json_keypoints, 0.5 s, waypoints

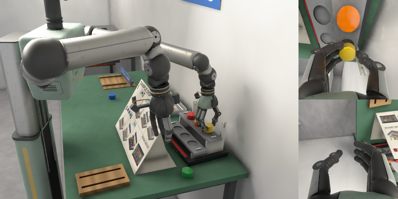R 499 -369 1131, 13 4 -99, -31 95 0, 29, tips 0 -24 145, 23 23 147, 0 22 147, -23 22 147. L 711 -16 966, 10 -9 -99, 92 40 5, 39, tips 0 27 145, 23 -20 145, 0 -29 147, -23 -22 145. Base. Camera 466 -1142 1617, -2 90 -43, 100 3 1
{"right": {"points": [483.3, -374.5, 1250.3, 506.3, -392.6, 1131.4, 491.3, -346.3, 1131.5], "thumb": [0.0, -24.2, 145.1], "index": [23.0, 22.6, 146.6], "middle": [0.0, 22.3, 146.6], "ring": [-23.0, 22.5, 146.7]}, "left": {"points": [699.4, -5.1, 1084.7, 738.3, -4.4, 967.3, 684.1, -27.9, 964.2], "thumb": [0.0, 27.3, 144.7], "index": [23.0, -20.2, 144.9], "middle": [0.0, -29.4, 146.8], "ring": [-23.0, -21.9, 145.2]}, "base": [0.0, 0.0, 0.000]}

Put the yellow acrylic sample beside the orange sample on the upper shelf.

{"right": {"points": [483.3, -374.1, 1250.3, 506.2, -392.5, 1131.4, 491.3, -346.0, 1131.4], "thumb": [0.0, -24.6, 145.0], "index": [23.0, 22.8, 146.6], "middle": [0.0, 22.2, 146.5], "ring": [-23.0, 22.6, 146.6]}, "left": {"points": [700.4, -4.9, 1083.4, 733.0, -7.1, 965.8, 692.2, -24.9, 963.3], "thumb": [0.0, 16.6, 142.0], "index": [23.0, -19.9, 144.8], "middle": [0.0, -15.6, 143.8], "ring": [-23.0, -19.2, 144.4]}}
